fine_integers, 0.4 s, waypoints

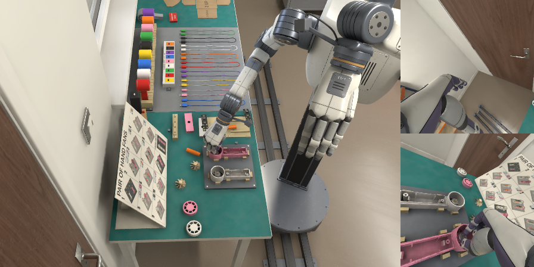R 268 -375 51, 0 1 -100, 97 -23 0, 0, tips 15 36 124, 16 57 125, 6 44 74, -10 40 66, -21 39 60. L 597 -68 758, 0 0 -100, -100 0 0, 96, tips 15 12 123, 21 -106 124, 4 -106 125, -13 -107 122, -28 -104 102. Base. Camera 1110 -102 1342, -55 -23 -80, -41 91 2
26830,-37452,5117,-24597,-19455,-46,0,1518,3633,12385,1605,5748,12547,643,4359,7411,-963,4022,6597,-2139,3927,5964,59685,-6782,75785,-22217,22212,-8,9600,1504,1197,12309,2111,-10565,12424,397,-10619,12530,-1256,-10691,12154,-2816,-10437,10223,0,0,0

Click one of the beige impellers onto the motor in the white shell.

26813,-37396,9710,-24598,-19449,-50,29,1515,3563,12485,1607,5843,12547,543,4358,7421,-1046,4022,6608,-2037,3926,5974,59732,-6806,75760,-22215,22213,-5,9600,1503,1197,12309,2112,-10565,12424,397,-10618,12530,-1257,-10691,12154,-2817,-10436,10223,-7,-13,1
